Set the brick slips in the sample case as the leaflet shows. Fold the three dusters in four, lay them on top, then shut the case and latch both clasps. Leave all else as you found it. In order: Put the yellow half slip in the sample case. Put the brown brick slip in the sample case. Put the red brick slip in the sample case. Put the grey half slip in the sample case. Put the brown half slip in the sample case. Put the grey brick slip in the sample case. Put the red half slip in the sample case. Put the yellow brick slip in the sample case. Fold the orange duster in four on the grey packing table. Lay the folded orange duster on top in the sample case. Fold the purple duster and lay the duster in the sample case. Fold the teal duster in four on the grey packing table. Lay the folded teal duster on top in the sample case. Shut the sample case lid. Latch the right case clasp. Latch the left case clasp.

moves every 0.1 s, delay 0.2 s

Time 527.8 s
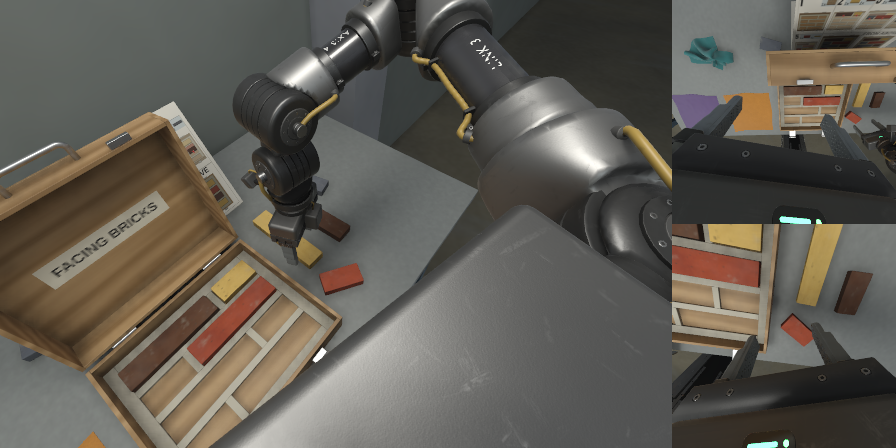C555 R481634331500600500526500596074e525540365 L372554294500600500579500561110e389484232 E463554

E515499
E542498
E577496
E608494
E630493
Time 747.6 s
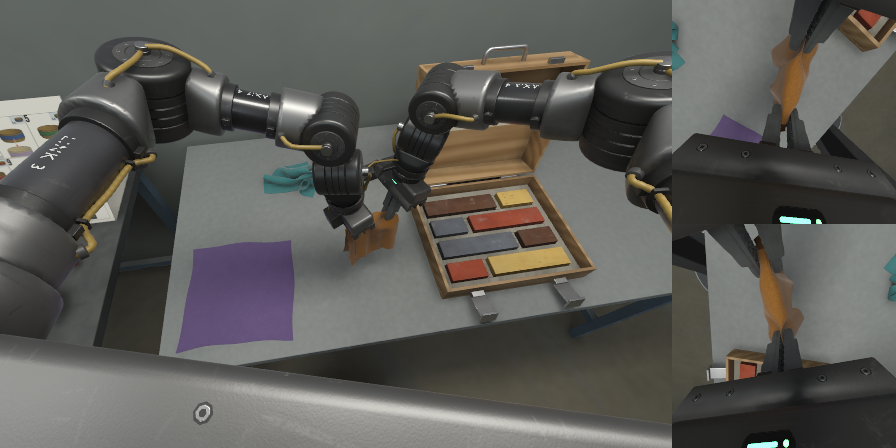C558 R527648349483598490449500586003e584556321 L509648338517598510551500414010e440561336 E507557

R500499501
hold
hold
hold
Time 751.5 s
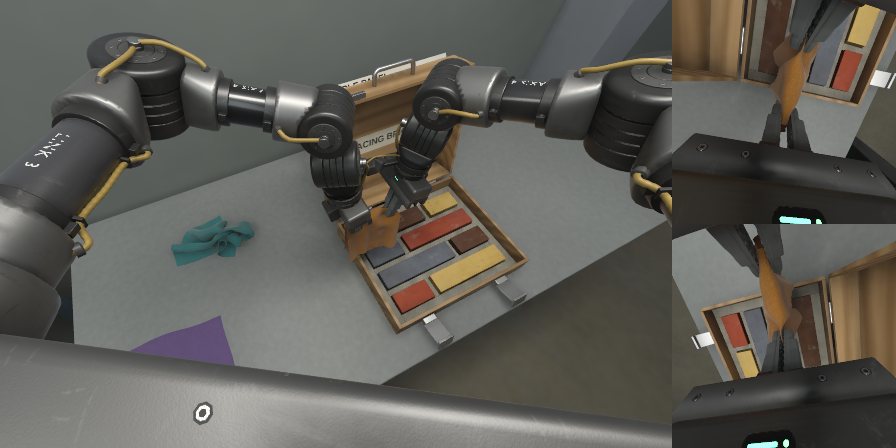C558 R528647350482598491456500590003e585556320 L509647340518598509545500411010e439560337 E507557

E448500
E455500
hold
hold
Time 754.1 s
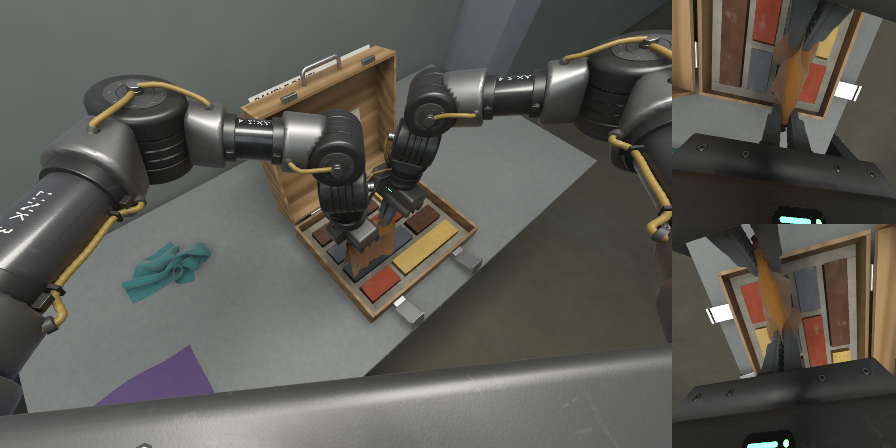C558 R526650345487599489436500577003e587557334 L510650331513599511564501423010e442564322 E494557

R494519511 L494519512
R490518513 L490518514
R488515515 L488514515
R487513515 L487512515
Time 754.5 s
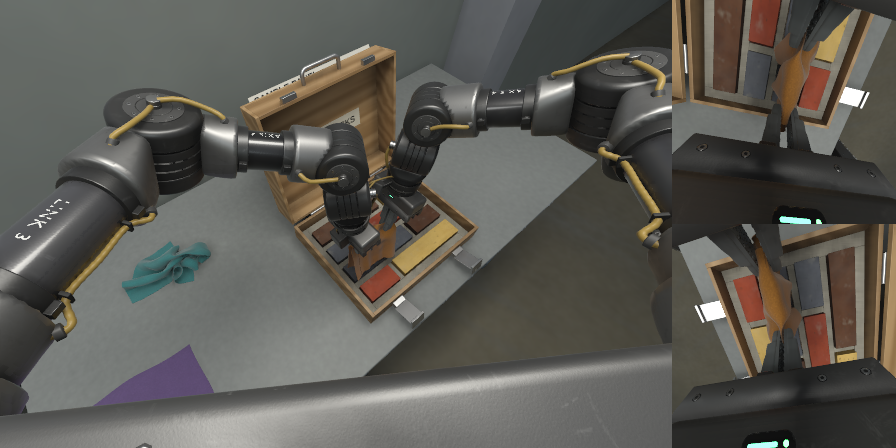C558 R527658348487599489436500577003e586562333 L510658334513599511564501423010e445568321 E494557

R487511516e478504503 L487511515
R487511516 L487512516
R487512516 L487513516
R488513515 L488513515
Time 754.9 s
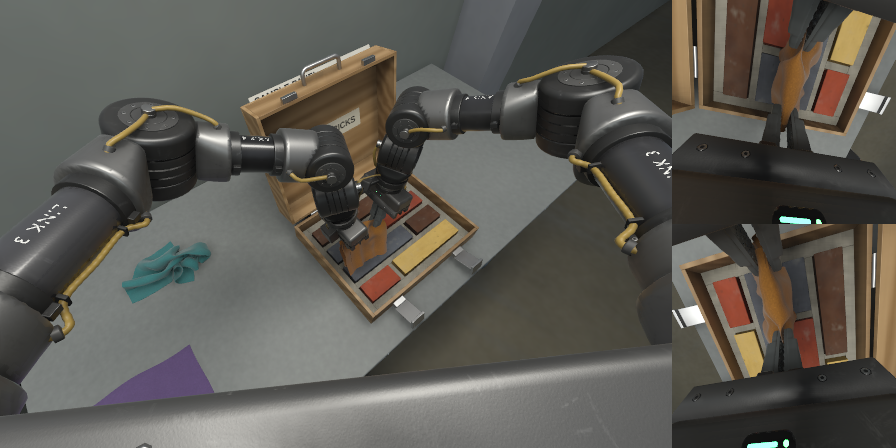C558 R521663354487599489436500577003e578565335 L505663340513599511563500423010e441571320 E494557

R489513513 L489513513
R491512512 L490512511
R493510509 L492509509500500500500
R494508507 L494507507
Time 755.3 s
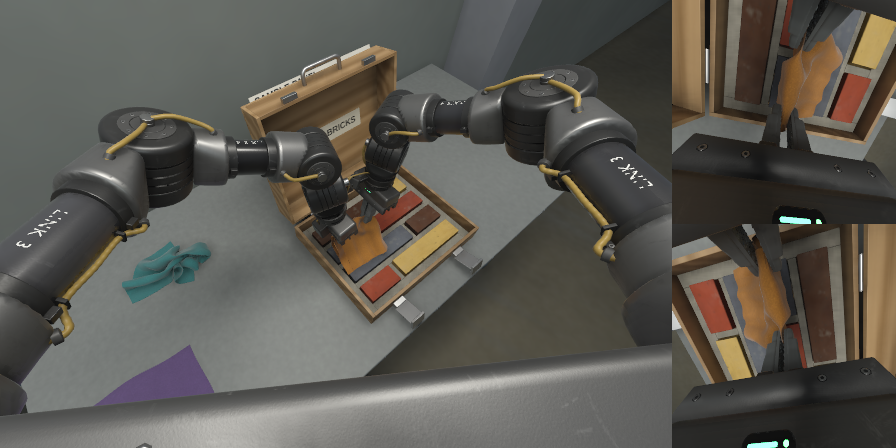C558 R517669360487599489436500577003e568569335 L500669346513599511563500423010e440574320 E494557

R495506505 L496506505
R497504504 L497505504
R499502503
hold
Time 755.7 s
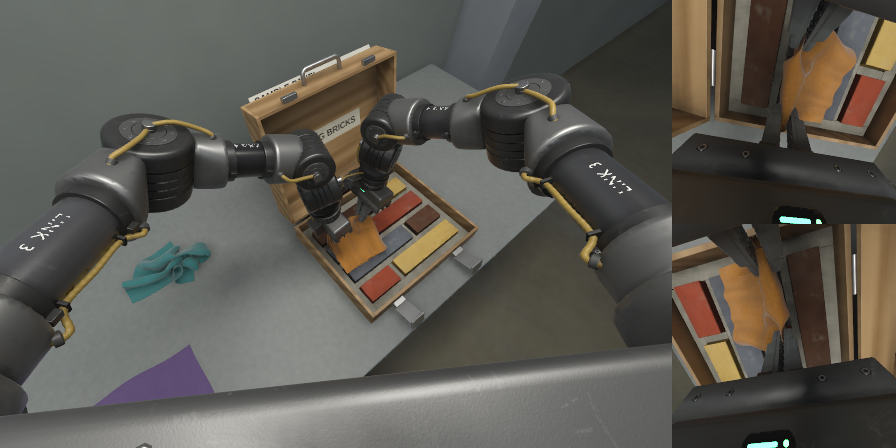C558 R514672363487599489436500577003e562571334 L498672349513599511563500423010e439575319 E494557

L500500500
R500500499
hold
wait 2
R499501501 L499501501
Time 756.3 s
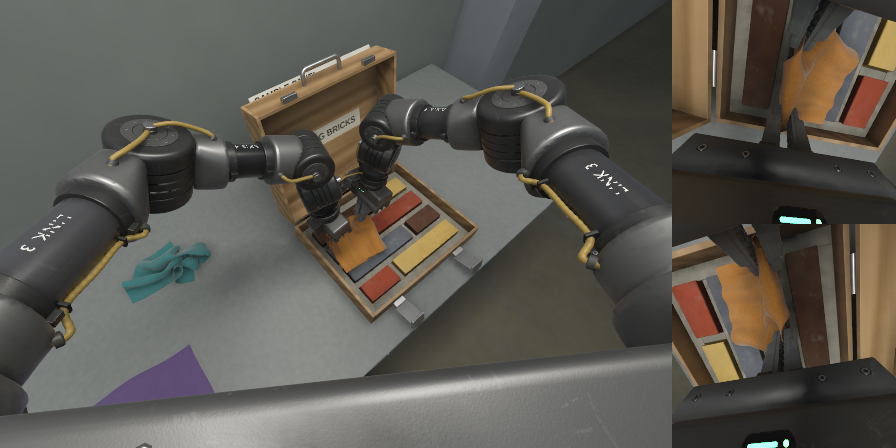C558 R514672363487599489436500577003e561572334 L497672350513599511564500423010e439576319 E494557

R498503503 L498503502
R496505504 L496505504
R495506505 L495506505
R494506506 L494506506
R495506506 L495507506
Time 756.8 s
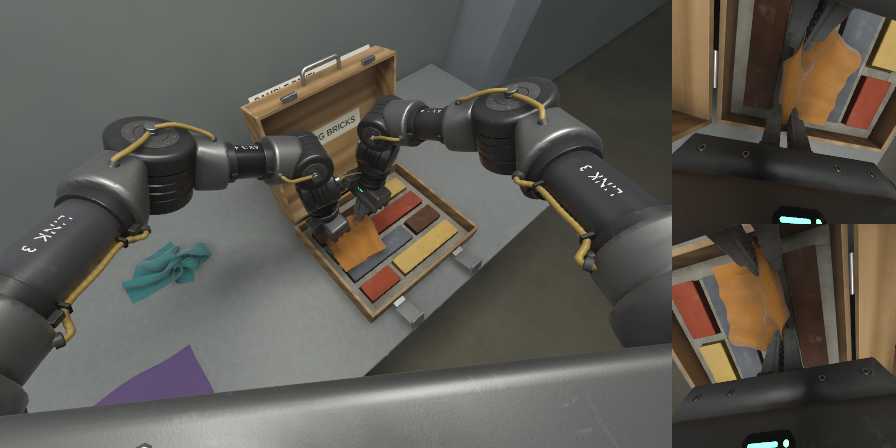C558 R513674364487599489436500577003e559573334 L496674351513599511563500423010e439577319 E494557

R495507506 L495507506
R495507507 L495506506
R494507507 L495506507
R495506506 L495506507
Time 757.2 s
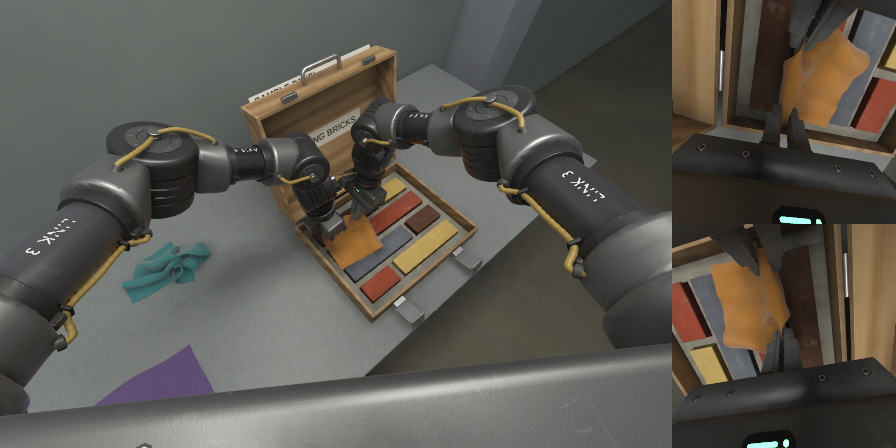C558 R511676367487599489436500577003e553575333 L494676353513599511563500423010e439578318 E494557

R495506506 L495506506
R495506507 L494506506
R495507507 L494505506
R494505507500500500521 L494504507500500500514
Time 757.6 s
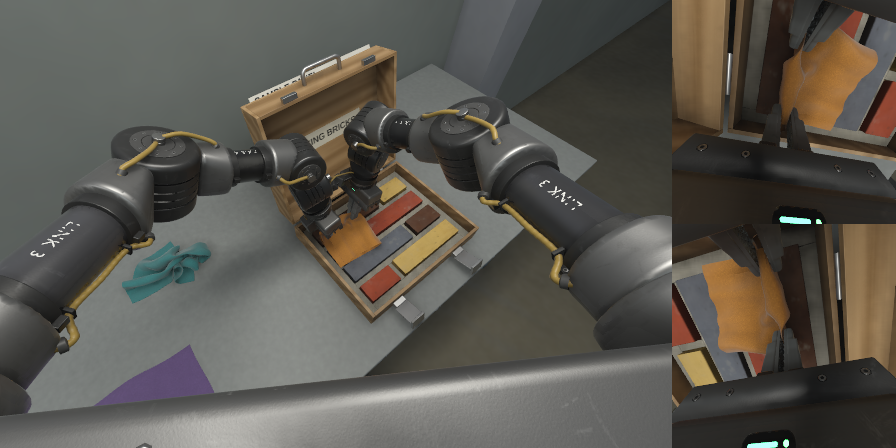C558 R509679369487599489436500577003e546578330 L492679356513599511564500423010e440580318 E494557

R494504508 L494503508
R493502508501500500531 L494502507500500500530
R494500507 L495501506
R496499505 L496500505
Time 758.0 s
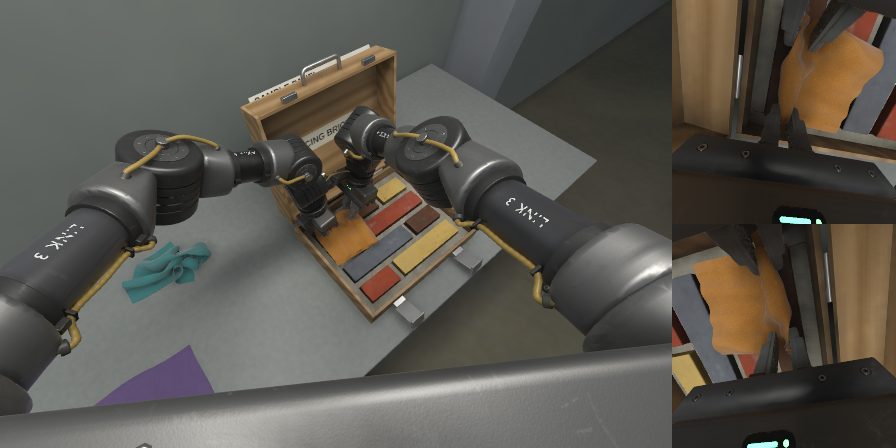C558 R507681372487598489436500577016e534583326 L490681358513599511563500423012e440581317 E494557

R498500502
hold
hold
R500500500
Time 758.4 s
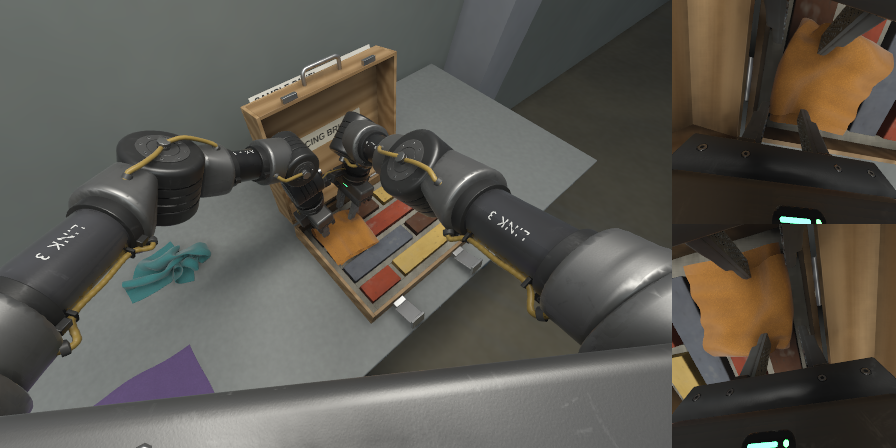C558 R505681374487599489436500577040e531585323 L488681361513599511563500423040e440581317 E494557

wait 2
R501494499e505492505 L501493499
R502487498500500500503e514481513 L502486498500500500503
R504478497e527470520 L503478496e491483507
R505472493e538466522 L504473493e490479508
R508466486500502499500 L506468485499502501500
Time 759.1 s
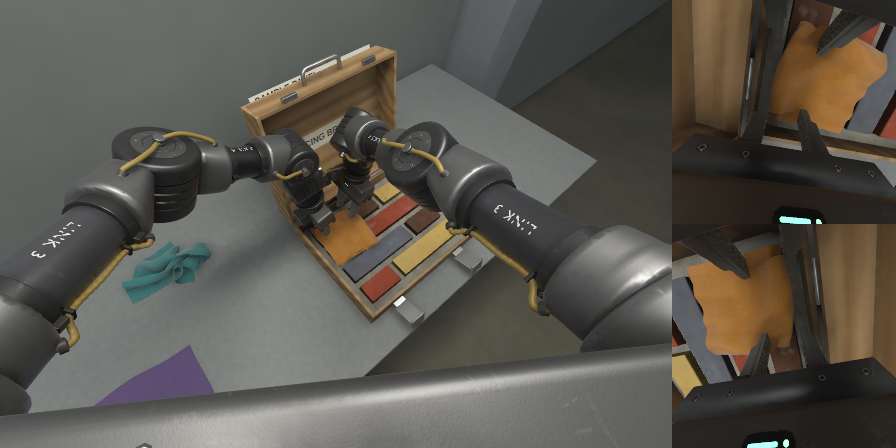C558 R505679374487599490437500577040e533582326 L488679360513599511564500423041e439579318 E494557

R510464478500504499500 L506466476499504501500
R511466470501507498500 L501468468498507502500
R510473464501510498500 L494474463498510503500
R507483458501513497500 L484483464498513504500
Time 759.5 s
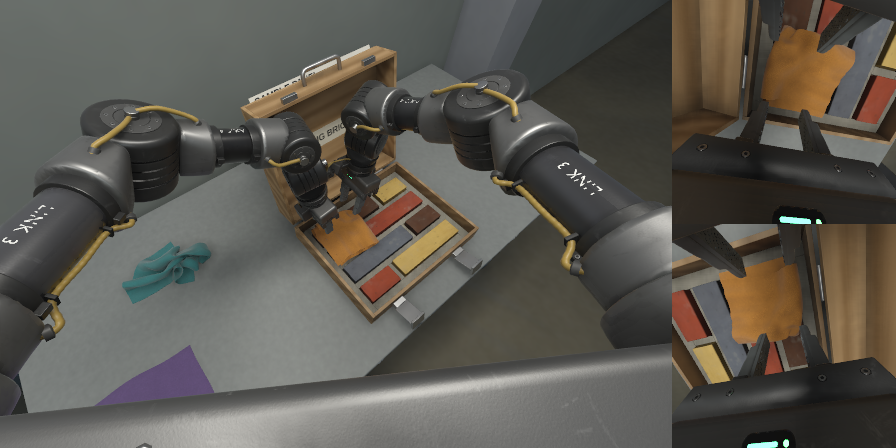C558 R508667369488599491439500579043e553568334 L490666355513599510561500421043e434570320 E494557

R504493455501515496500 L476492470498515504500
R502499453500517496500 L471499474498517504500e478489500
R500501453499518496500 L469501477498518503500e477491499
R497502455499518497500 L470502479498518503500
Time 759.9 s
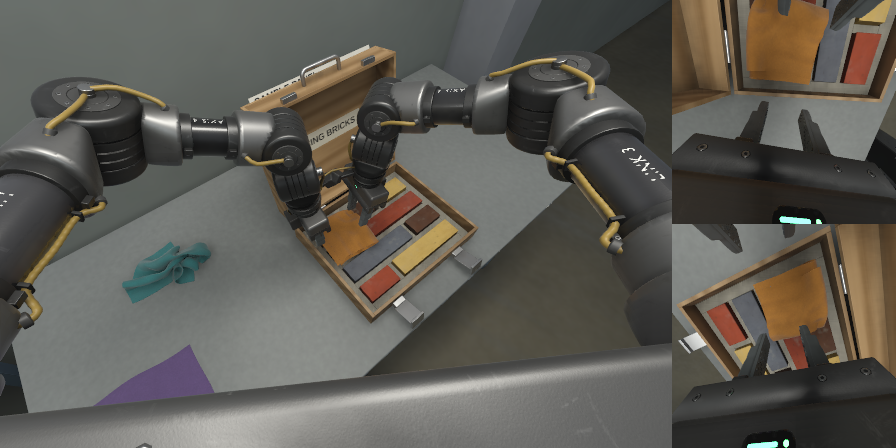C558 R511659353490599496453499588043e569565336 L485659341509599507547502412043e425565322 E494557

R495503457500518497500e495507499 L471502480499518503500
R493504458500518497500e487500501 L472503482499518503500
R491504459500518497500e482497502 L472503484499518503500
R489505462500518498500e476498501 L471505486499518502500
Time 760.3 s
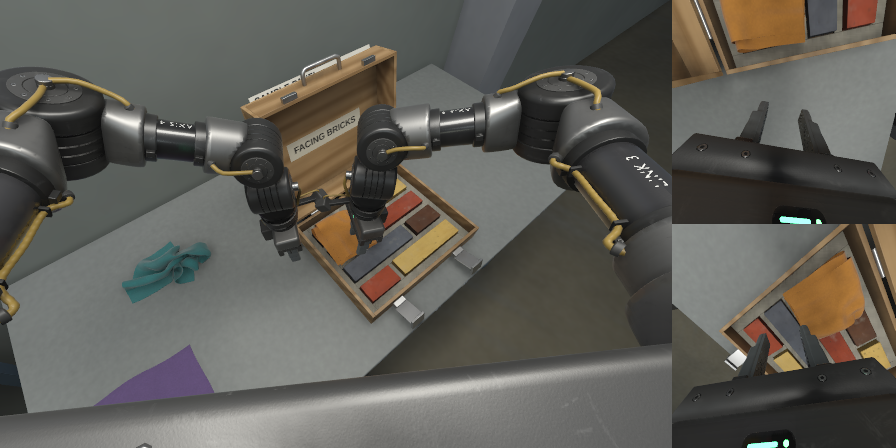C558 R511659337494600498474501597043e571568335 L475659333506600503527501404043e416561320 E494557

R488506464500518498500e473501500 L471506488500518502500
R487506465499519498500e471502499 L471507490500518502500
R486507465499519498500e467501498 L472507491499518502500
R487507469500517499500e468503496 L474507493499517502500
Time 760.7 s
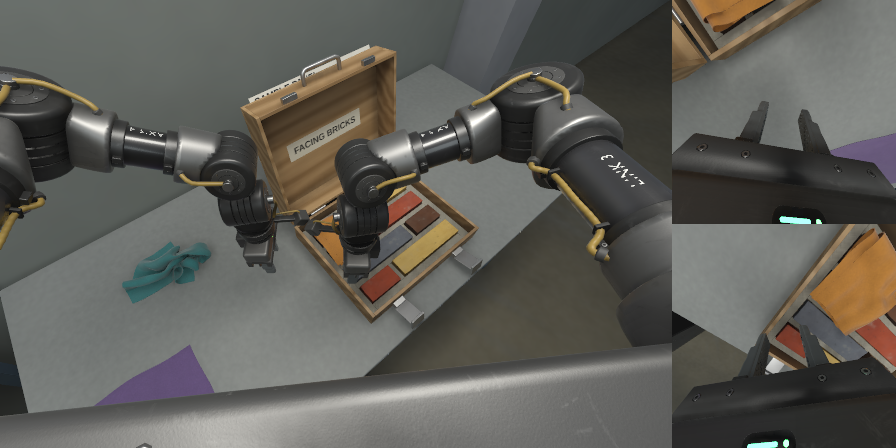C558 R507661319497600500502500600043e562568335 L462661326503600501497501400043e408560319 E494557

R488507474500514499500 L477507495500514502500
R489506478499512499500 L480507497500512501500
R491505483500510499500 L484506498500510501500
R493505488500508499500 L488504498500508500500
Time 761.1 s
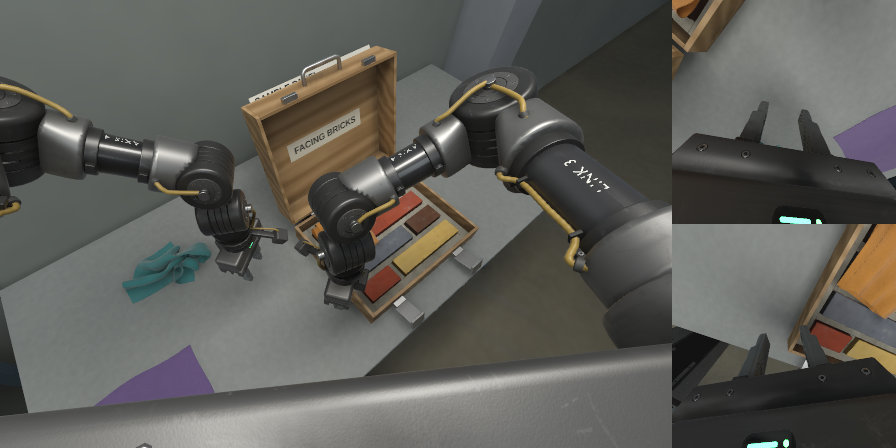C558 R502664306499600500526500596043e550570334 L451664323501600500474500403043e401560316 E494557

R495504491500505500500 L491503498500505500500
R497502495
R499500498500501500500 L499500500500501501500
hold
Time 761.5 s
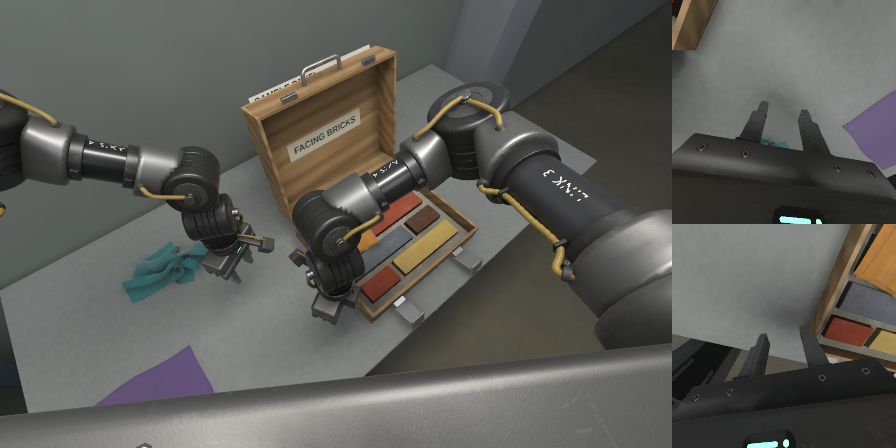C558 R499666301500600500537500593043e544573332 L446666322500600500463500407043e396560314 E494557

L501500500500500500500
L500500500
hold
hold
